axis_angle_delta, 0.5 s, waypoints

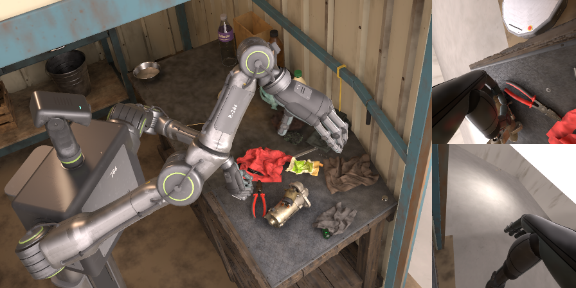R 703 97 841, 0 0 -100, 100 0 0, 114, tips 18 -13 147, 25 124 148, 5 125 149, -15 125 145, -33 123 122. L 382 495 106, 59 46 -66, -8 85 52, 0, tips 21 -44 128, 23 -64 130, 8 -54 75, -12 -51 67, -26 -50 61. Camera 902 -801 1727, -32 64 -70, 94 33 -13

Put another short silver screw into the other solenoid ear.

right position: 0.0 0.0 0.0; rotation: 0.82 -0.57 0.10 0.1
left position: 6.0 -0.5 0.9; rotation: 0.63 -0.10 -0.77 35.8; thumb: 0.1 -0.9 -0.4; index: 0.1 0.9 -0.5; middle: 0.0 0.0 0.0; ring: 0.0 0.0 0.0; little: 0.0 0.0 0.0
